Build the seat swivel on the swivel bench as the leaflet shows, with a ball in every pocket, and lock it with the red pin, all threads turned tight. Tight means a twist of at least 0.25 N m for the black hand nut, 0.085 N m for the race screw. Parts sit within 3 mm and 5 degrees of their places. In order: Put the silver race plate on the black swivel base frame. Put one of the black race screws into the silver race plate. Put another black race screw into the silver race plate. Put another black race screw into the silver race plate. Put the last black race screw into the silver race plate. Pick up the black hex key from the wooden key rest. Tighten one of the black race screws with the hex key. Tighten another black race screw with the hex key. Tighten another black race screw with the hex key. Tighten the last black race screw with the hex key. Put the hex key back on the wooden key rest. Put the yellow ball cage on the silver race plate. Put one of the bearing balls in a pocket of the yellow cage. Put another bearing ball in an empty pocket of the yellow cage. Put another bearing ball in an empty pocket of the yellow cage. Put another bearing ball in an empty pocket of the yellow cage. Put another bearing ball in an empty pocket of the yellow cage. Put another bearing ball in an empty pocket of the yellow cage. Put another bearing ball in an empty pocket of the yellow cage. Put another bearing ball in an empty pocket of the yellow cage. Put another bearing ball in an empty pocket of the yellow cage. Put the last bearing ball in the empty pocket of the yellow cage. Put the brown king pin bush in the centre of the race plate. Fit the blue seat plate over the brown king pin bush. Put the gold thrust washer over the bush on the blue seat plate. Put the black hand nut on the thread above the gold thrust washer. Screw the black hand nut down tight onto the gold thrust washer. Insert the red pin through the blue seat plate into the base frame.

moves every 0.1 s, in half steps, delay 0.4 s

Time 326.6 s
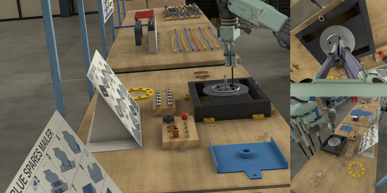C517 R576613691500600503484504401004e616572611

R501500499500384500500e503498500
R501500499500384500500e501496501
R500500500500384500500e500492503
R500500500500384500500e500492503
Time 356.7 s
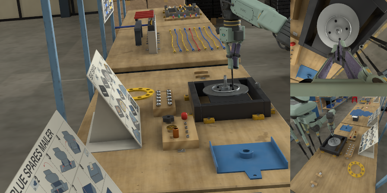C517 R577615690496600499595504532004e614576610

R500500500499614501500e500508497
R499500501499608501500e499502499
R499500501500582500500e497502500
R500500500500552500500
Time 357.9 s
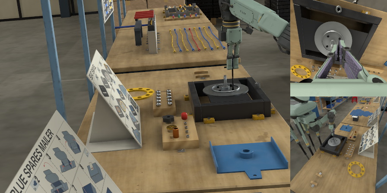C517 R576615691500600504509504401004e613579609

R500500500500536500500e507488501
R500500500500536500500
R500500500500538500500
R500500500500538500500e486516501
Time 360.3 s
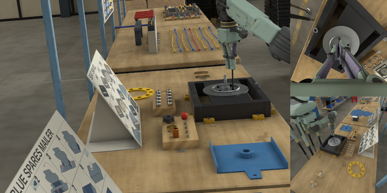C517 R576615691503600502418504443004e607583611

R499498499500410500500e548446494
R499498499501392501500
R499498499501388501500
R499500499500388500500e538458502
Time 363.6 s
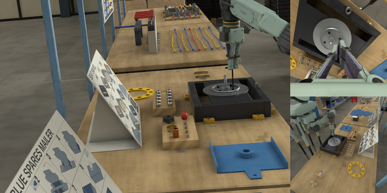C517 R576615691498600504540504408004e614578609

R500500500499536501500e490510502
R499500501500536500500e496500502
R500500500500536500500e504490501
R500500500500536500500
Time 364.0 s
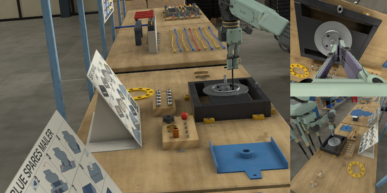C517 R576615691499600504513504401004e614578609

R500500500500536500500e492510500
R500500500500536500500e503490503
R500500500499538501500e506486503
R500500500499538501500
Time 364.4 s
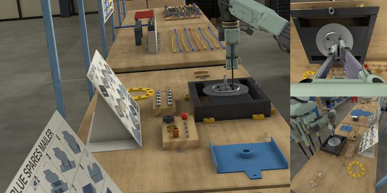C517 R576615691500600504489504401004e614578609

R499500501500536500500
R499500501500536500500
R500500500499536501500
R500500500500536500500e486518501
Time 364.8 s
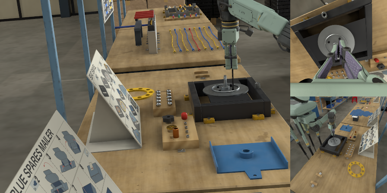C517 R576615691501600503458504409004e613578610

R500500500500536500500
R500500500501536501500
R500500500501534501500
R500500500500522500500
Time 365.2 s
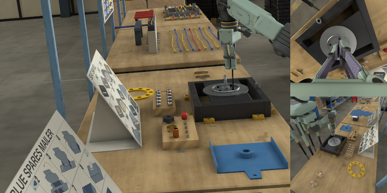C517 R576615691503600503438504422004e609582610

hold
hold
R500500500499494501500
R500498500500488500500
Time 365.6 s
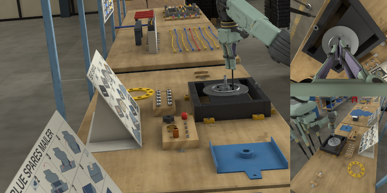C517 R576615691503600503420504440004e606586611

R500498500500490500500
R500496500
R500492500
R500490500500492500500
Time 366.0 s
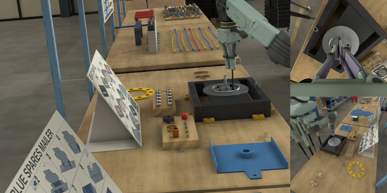C517 R576615691503600502422504438004e606586611

R500494500500452500500e528464496
R500498500500412500500
R499500499500392500500e556436494
R499500499501390501500
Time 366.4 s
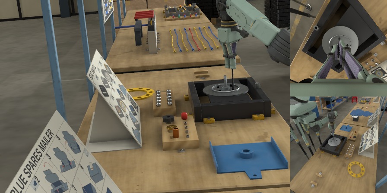C517 R576614691503600502424504435004e606584611

R500500497501388501500e550446504
R501498499500388500500e528472501
R501498499500388500500e510492501
R500500500500388500500e501500499
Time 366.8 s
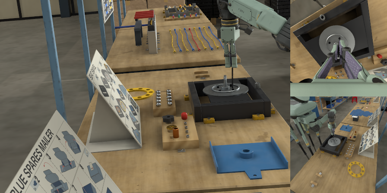C517 R576614691501600503489503401004e617571611

R500500500500390500500e499500499
R501500499500396500500e493506499
R501502499500434500500e493510499
hold
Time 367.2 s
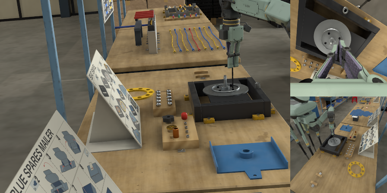C517 R576614690498600503559504420004e621567611

R500502500500496500500
R500504500
R499506499
R500508500
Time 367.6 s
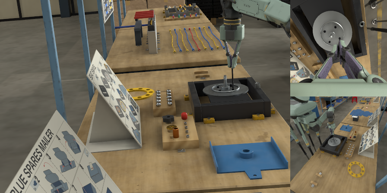C517 R576614690496600501594504467004e620568611

hold
hold
hold
R500502500
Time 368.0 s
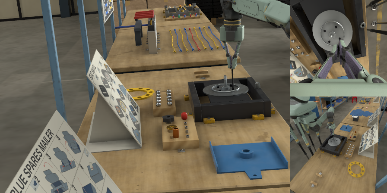C517 R576614690496600501595504468004e620568611

R500496500
R500494500501500501500
R501494499503500503500
hold
hold
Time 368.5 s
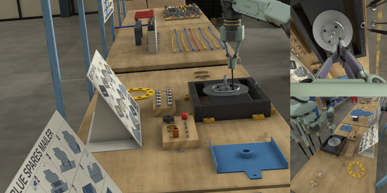C517 R576614690496600501595504468004e620568611

hold
hold
hold
R501500501
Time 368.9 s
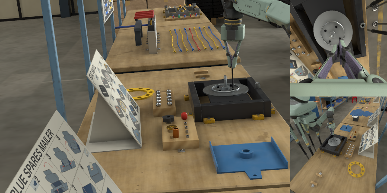C517 R577613690495600502594505468004e621569610

R502500504
R502500504
R501502501
R500504500
R500504500
R500504500
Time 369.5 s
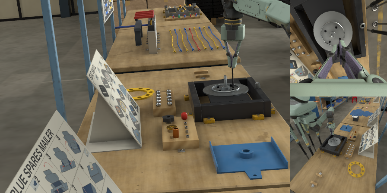C517 R577613691495600502594505468004e621569610

R500504500
R500504500
R500504500501500499500
R500506500
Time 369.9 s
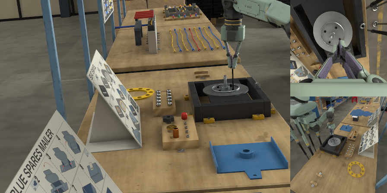C517 R577614691495600502594505468004e621569610

hold
R501502501
R500500500
hold
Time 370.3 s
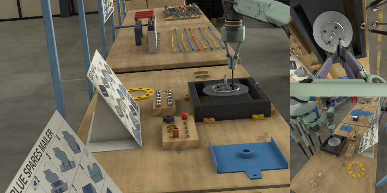C517 R577615690496600503595505468004e621570610

R500500500
hold
hold
hold
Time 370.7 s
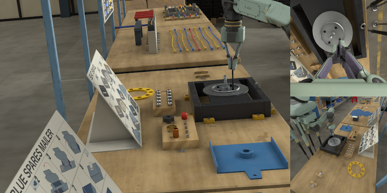C517 R577615690496600503595505468004e621570610

R500500500500500500508
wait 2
R500502500
R500504500
R500506500
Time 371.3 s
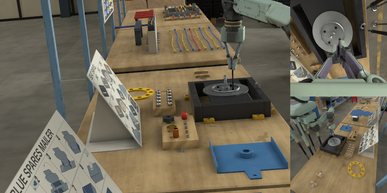C517 R577615690495600503594505468005e621570610

R500508500497500500500
R500510500
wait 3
R500502500
R500498500500500500490
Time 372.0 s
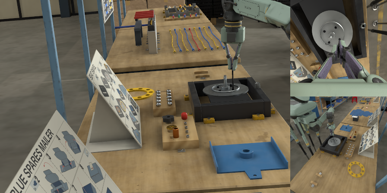C517 R577616690495600501594505468005e621569610

hold
hold
hold
hold
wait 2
